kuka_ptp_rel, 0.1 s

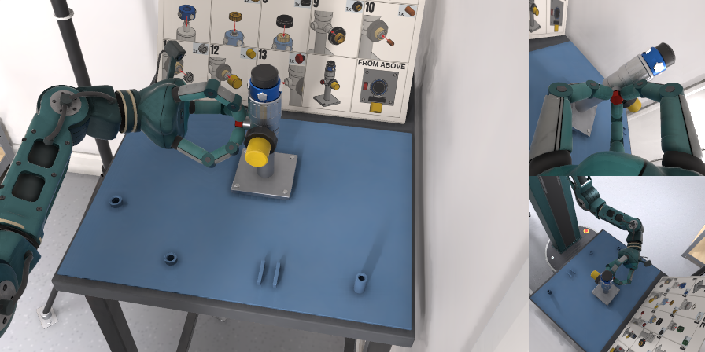R joints -4 18 83 -65 -59 139, 554 -202 101, 4 -100 -1, -91 -4 41, 14, tips 0 -15 135, 13 8 135, -13 7 136. Torso joints 641. Base. Camera 14 -358 613, 65 16 -74, 23 -97 -1

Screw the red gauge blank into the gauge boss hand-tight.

PTP_REL {A1 -0.07, A2 -0.15, A3 -0.81, A4 -3.06, A5 1.21, A6 4.66}
GRIP(0.0)
